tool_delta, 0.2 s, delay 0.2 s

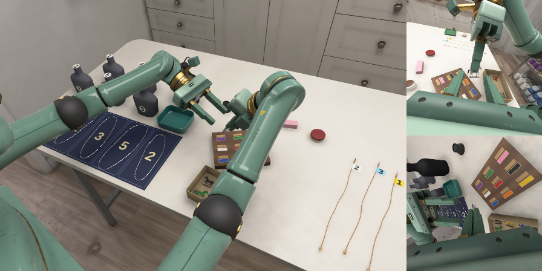R 43 555 539, -47 80 36, 68 60 -43, 1. L 3 544 572, 70 40 -60, -64 -2 -77, 46. Camera 705, -5 74 67, 100 6 0

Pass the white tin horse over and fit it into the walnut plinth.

R500500500499500501499 L501503495500500500500
